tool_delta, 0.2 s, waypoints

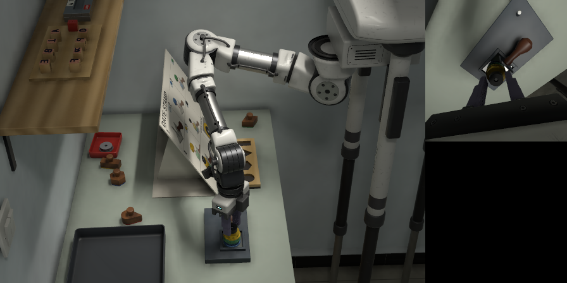R 15 1270 1317, 1 100 -1, 54 0 84, 37. Base. Camera 1351, -2 60 80, 100 3 0

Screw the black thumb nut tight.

R500500500500500448500 B500500500
